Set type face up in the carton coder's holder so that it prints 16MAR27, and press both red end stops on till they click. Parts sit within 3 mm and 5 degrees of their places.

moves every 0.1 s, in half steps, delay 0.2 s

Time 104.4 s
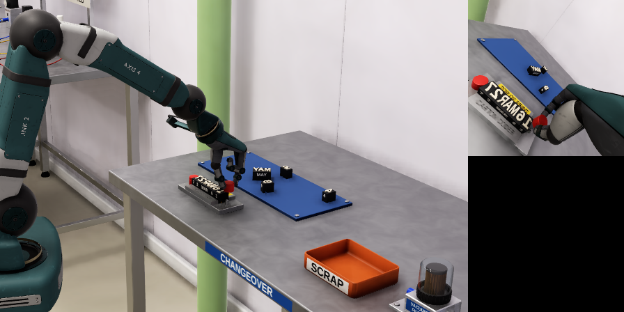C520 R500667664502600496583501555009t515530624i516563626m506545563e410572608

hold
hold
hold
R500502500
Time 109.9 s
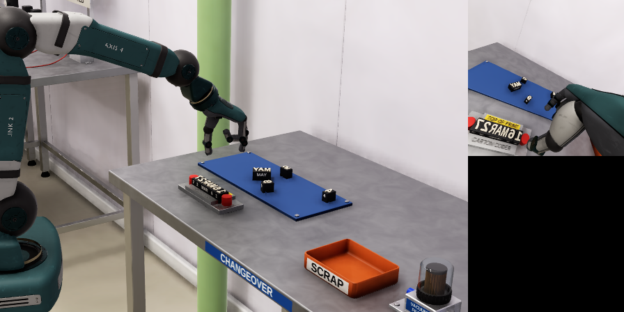C520 R498645665495599516595500530041t515508625i515585626m506544574e400570603

hold
hold
hold
hold
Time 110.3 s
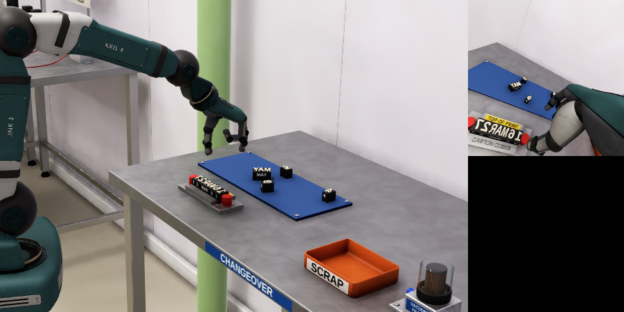C520 R498645665495599516595500530041t515508625i515585626m506544574e400570603

done
